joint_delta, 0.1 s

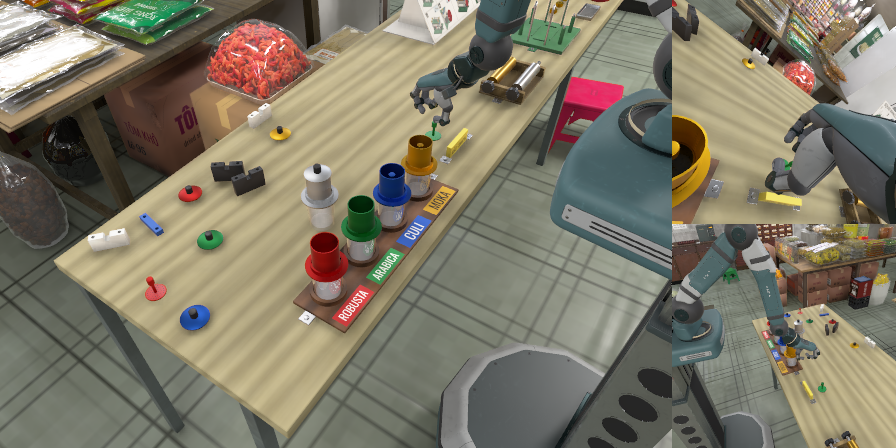R joints 12 40 132 -30 0, 506 -82 118, 2 0 -100, 98 -22 2, 17, tips 17 24 107, 17 69 108, 6 44 74. Torso joints 771. Base. Camera -3 754 775, 49 -50 -71, -75 -66 -5

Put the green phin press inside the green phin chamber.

R550568429498498501t500500500i500500500m500500499 B500500500
